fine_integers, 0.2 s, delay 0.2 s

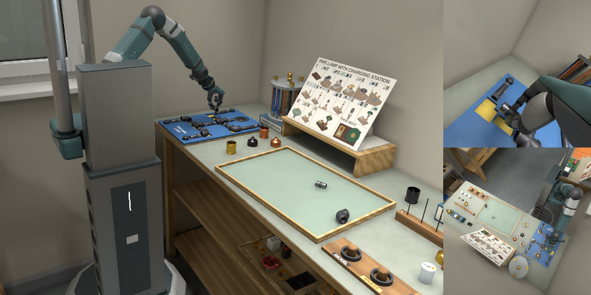R 238 -589 79, 18 -1 -98, 3 -100 1, 6, tips 17 32 124, 15 62 126, 6 45 62. Base. Camera -1454 398 743, 78 -48 -41, -51 -86 3
23844,-58892,7924,31212,475,2763,643,1650,3191,12386,1529,6188,12551,643,4481,6230,0,0,0

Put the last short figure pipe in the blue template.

23129,-59069,4335,31188,756,2504,0,1719,4364,12076,1758,4956,12111,640,4487,6227,-1,0,3
